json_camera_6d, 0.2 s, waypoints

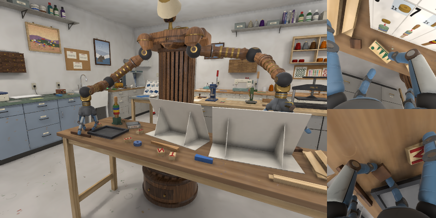R -580 148 1316, 0 98 21, 100 1 -6, 41, tips 0 -30 179, 134 0 167, 0 31 179, -134 0 167. L 665 112 1001, -1 98 20, -75 13 -65, 57, tips 0 38 179, 146 0 157, 0 -38 179, -140 0 163. Base. Camera 1236, 0 -98 -20
{"right": {"position": [-0.580, 0.148, 1.316], "rotation": [0.061, -0.208, 0.976, 0.998, 0.011, -0.060], "gripper": 0.041, "thumb": [0.000, -0.030, 0.179], "index": [0.134, 0.000, 0.167], "middle": [0.000, 0.031, 0.179], "ring": [-0.134, 0.000, 0.167]}, "left": {"position": [0.665, 0.112, 1.001], "rotation": [0.663, 0.158, -0.732, -0.749, 0.130, -0.650], "gripper": 0.057, "thumb": [0.000, 0.038, 0.179], "index": [0.146, 0.000, 0.157], "middle": [0.000, -0.038, 0.179], "ring": [-0.140, 0.000, 0.163]}, "base": [0.000, 0.000, 0.000]}

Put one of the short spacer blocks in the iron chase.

{"right": {"position": [-0.580, 0.126, 1.311], "rotation": [0.062, -0.204, 0.977, 0.998, 0.017, -0.060], "gripper": 0.027, "thumb": [0.000, -0.027, 0.178], "index": [0.133, 0.000, 0.168], "middle": [0.000, 0.027, 0.177], "ring": [-0.133, 0.000, 0.168]}, "left": {"position": [0.664, 0.131, 1.008], "rotation": [0.653, 0.156, -0.741, -0.757, 0.126, -0.641], "gripper": 0.057, "thumb": [0.000, 0.039, 0.179], "index": [0.146, 0.000, 0.157], "middle": [0.000, -0.038, 0.178], "ring": [-0.146, 0.000, 0.157]}, "base": [0.000, 0.000, 0.000]}
